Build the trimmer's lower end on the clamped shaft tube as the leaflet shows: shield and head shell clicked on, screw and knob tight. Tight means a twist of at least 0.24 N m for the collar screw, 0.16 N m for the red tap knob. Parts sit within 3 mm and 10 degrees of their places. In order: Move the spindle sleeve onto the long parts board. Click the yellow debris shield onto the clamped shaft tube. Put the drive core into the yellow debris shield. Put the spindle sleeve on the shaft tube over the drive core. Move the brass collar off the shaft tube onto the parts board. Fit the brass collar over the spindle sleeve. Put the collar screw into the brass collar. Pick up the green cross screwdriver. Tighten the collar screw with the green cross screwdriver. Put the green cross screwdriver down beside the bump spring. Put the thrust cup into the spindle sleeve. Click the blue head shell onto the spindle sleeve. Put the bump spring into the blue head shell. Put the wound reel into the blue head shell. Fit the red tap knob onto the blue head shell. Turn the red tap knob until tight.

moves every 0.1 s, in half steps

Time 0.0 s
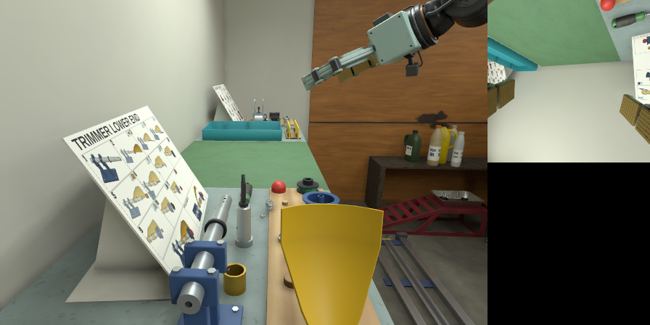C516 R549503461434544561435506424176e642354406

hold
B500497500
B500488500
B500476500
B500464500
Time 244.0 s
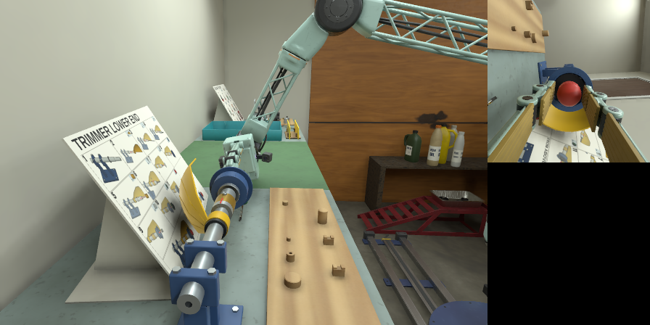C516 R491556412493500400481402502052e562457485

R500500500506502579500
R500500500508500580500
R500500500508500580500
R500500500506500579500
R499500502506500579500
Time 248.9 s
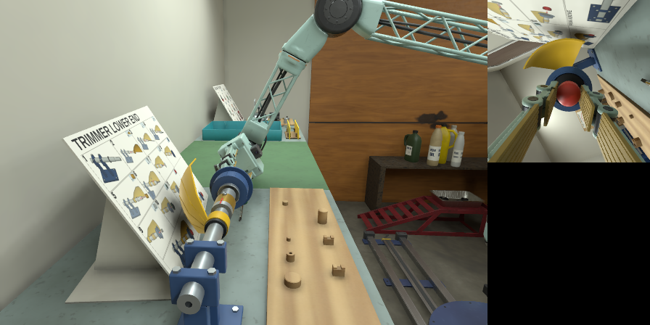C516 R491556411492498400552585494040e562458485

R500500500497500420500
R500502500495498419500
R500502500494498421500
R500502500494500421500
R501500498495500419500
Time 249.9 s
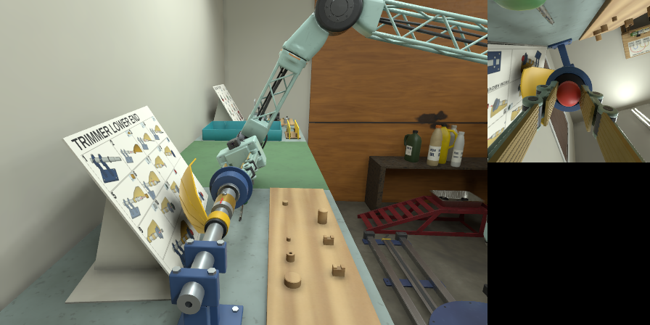C516 R491556411492500400591458493040e562457485

R500502500499500474500
R500500500499500474500
R500500500499500474500
R500500500499500474500
R500500500500500472500
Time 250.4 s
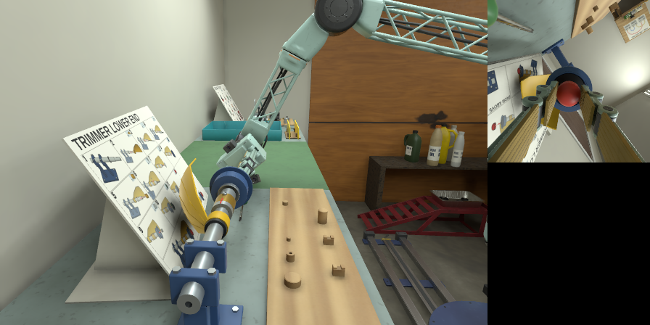C516 R491556411492499400575434494040e562458485

R500500500497498452500
R500500500495498431500
R501500498496500422500
R501500498494500421500
R500500500494500421500
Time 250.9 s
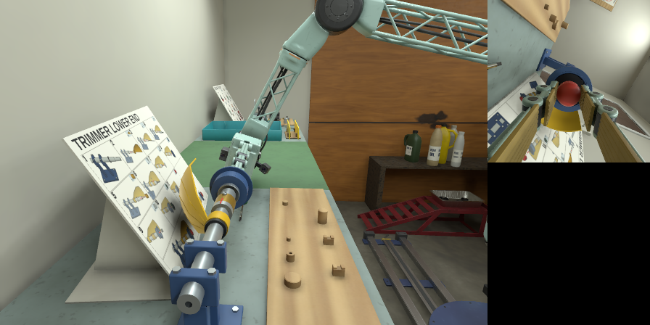C516 R491556411492500400522402499040e562457485

R500500500494498421500
R500500500495500419500
R500500500495500419500
R500500500494500421500
R500500500494500421500
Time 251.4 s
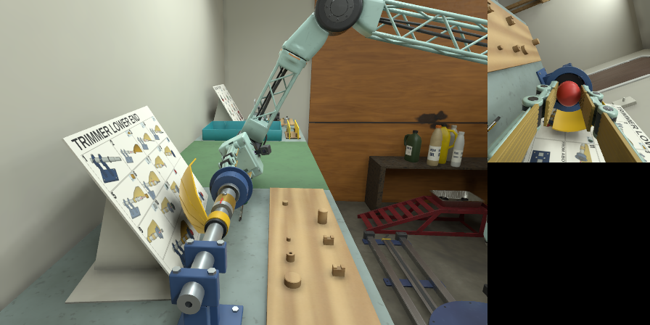C516 R491556411492499400447415505040e562457485

R500500500496500438500
R500500500498500471500
hold
hold
R500500500502500501511
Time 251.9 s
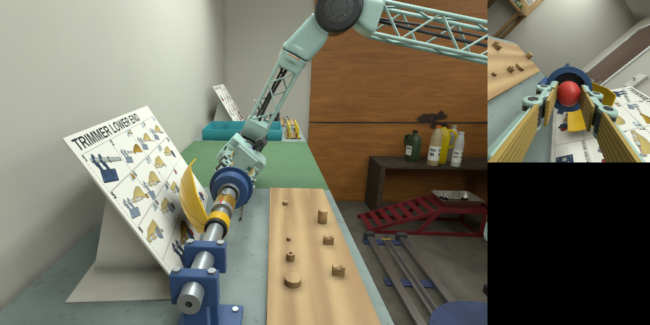C516 R491556411492499400426433506040e562458485

hold
hold
hold
R500500500502500505500
R500500500504500534500
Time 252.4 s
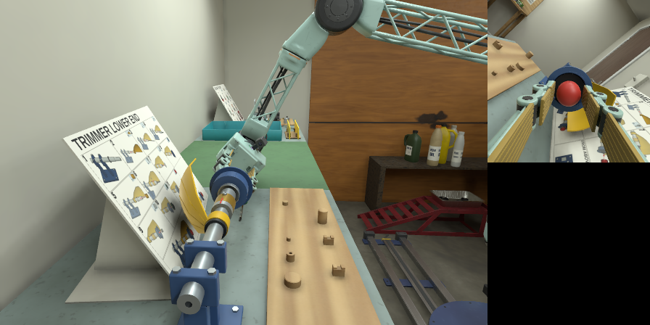C516 R491556411492500400426432506052e562457485

R500500500505500565500
R500500500507500577500
R500502500506500579500
R500500500506500579500
R500502500506500579500
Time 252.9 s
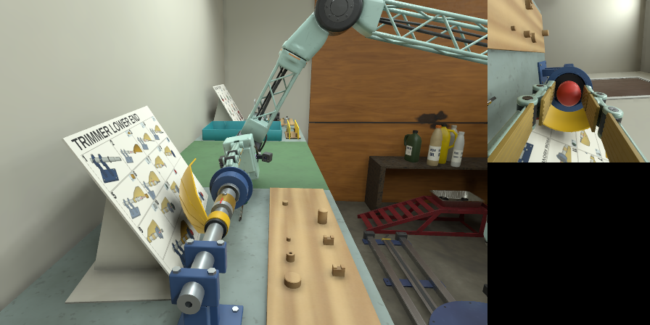C516 R491556411492500400489401501052e562457485

R500500500508500580500
R500502500508500580500
R500500500505500581500
R500500500505500581500
R500500500506500579500
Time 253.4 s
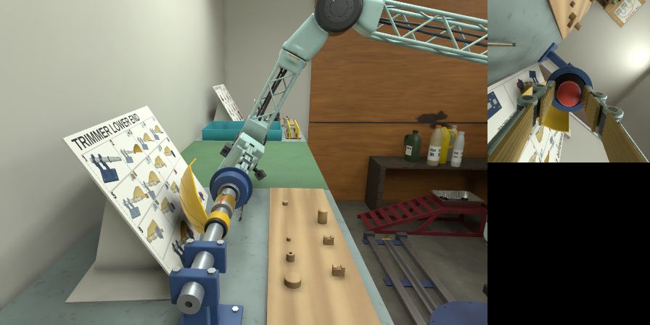C516 R491556411492500400563422495052e562458485

R500500500506500579500
R498502499506502579500
R500500500506502579500
R500498500508500580500
R499500502508500580500
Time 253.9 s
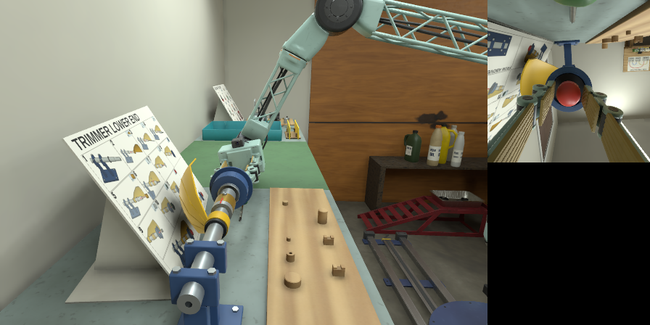C516 R491556411492499400598481492052e562457485

R500500500506500579500
R500500500506500579500
R498500499506500579500
R500500500506500579500
R500500500508500580500
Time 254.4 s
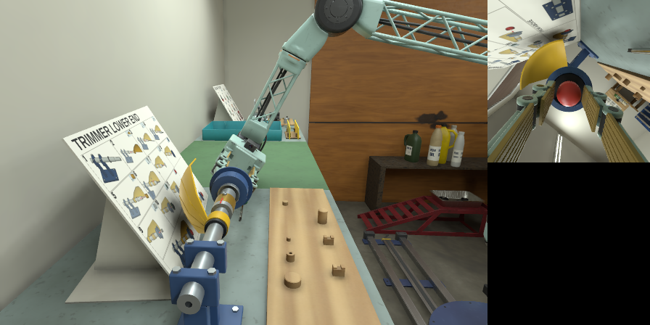C516 R491556411492499400578562493052e562458485

R500498500508500580500
R500498500506500579500
R500500500506500579500
R500500500506502579500
R500500500506500579500
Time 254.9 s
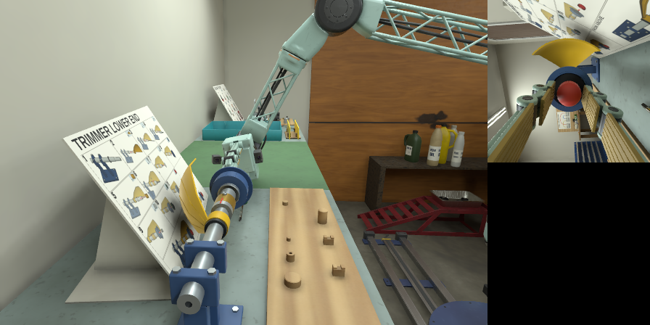C516 R491556411492499400512599498052e562458485

R500500500508500580500
R500500500508500580500
R502498501506500579500
R500500500506500579500
R500500500507500577482
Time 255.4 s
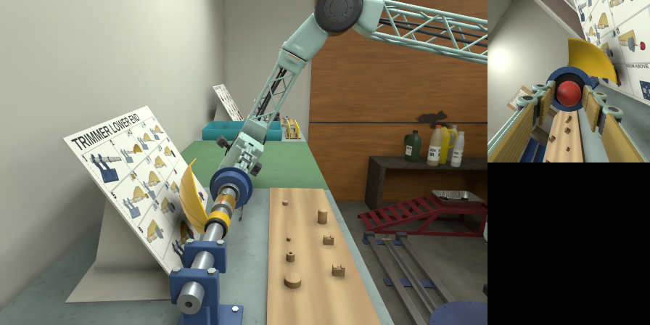C516 R491556411493499400446584503052e562458485

R500500500505500553500
hold
hold
hold
hold
hold
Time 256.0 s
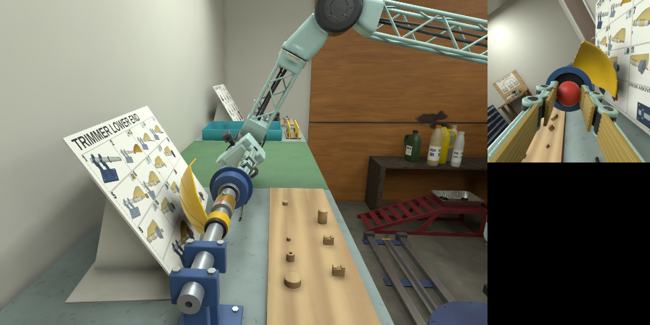C516 R491556411493499400422563505041e562458485

R500500500500500500490
hold
hold
hold
hold
R500500500496500466500
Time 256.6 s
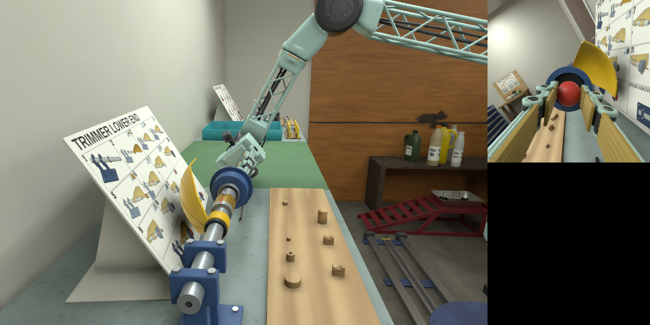C516 R491556411493499400425566505040e562458485

R500500500495500431500
R500500500495500419500
R500500500494500421500
R500500500494500421500
R500500500496500438500
